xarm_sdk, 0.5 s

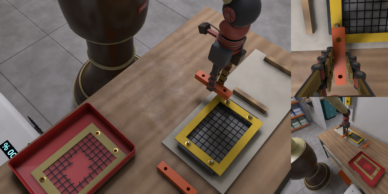R 622 -250 887, -1 0 -100, -19 -98 0, 23. Base. Camera 720 -803 1580, -29 47 -83, 85 53 0
arm.set_servo_cartesian([621.9, -250.3, 886.9, 179.8, 0.8, -11.2])
arm.set_gripper_position(147)
base.move(0.0, 0.0, 0.0)

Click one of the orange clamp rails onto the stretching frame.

arm.set_servo_cartesian([720.0, -265.9, 880.2, 179.8, 0.1, -11.2])
arm.set_gripper_position(0)
base.move(-0.1, 0.0, 0.0)
